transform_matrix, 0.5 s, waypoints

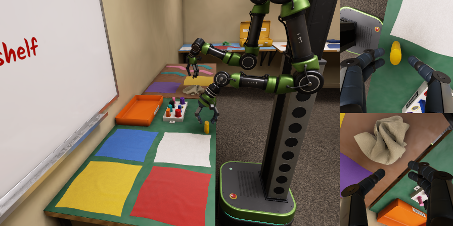R 473 -341 152, -1 0 -100, -70 71 1, 43, tips 0 -30 145, 12 30 147, -12 30 147. L 340 202 72, 0 0 -100, 97 23 0, 44, tips 0 31 146, 12 -30 147, -12 -30 147. Base. Camera 314 1162 614, 20 -87 -46, -98 -20 -6
right matrix: -0.713 -0.702 -0.008 0.473 -0.702 0.713 0.002 -0.341 0.004 0.007 -1.000 0.152; gripper: 0.043; thumb: 0.000 -0.030 0.145; index: 0.012 0.030 0.147; middle: -0.012 0.030 0.147
left matrix: -0.232 0.973 -0.005 0.340 0.973 0.232 -0.001 0.202 0.000 -0.005 -1.000 0.072; gripper: 0.044; thumb: 0.000 0.031 0.146; index: 0.012 -0.030 0.147; middle: -0.012 -0.030 0.147
base: 0.000 0.000 0.000

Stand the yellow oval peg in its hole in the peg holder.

right matrix: -0.713 -0.701 -0.008 0.473 -0.702 0.713 0.002 -0.341 0.004 0.007 -1.000 0.152; thumb: 0.000 -0.031 0.145
left matrix: -0.232 0.973 0.000 0.339 0.973 0.232 -0.001 0.201 -0.001 0.000 -1.000 0.054
